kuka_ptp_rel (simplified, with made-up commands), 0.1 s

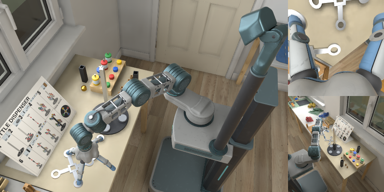R joints 22 -79 65 41 0 74 -121, 511 385 103, 0 0 -100, -100 5 0, 160, tips 0 -117 144, 121 0 139, 0 120 140, -113 0 147. Torso joints 583. Base. Camera 136 819 1281, 16 -60 -78, -96 -29 2

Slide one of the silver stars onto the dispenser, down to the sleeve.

PTP_REL {A1 -0.34, A2 0.19, A3 -2.73, A4 0.54, A5 -0.19, A6 2.69, A7 3.87}
SET_thumb({thumb_x 0.0, thumb_y 2.2, thumb_z 1.2})
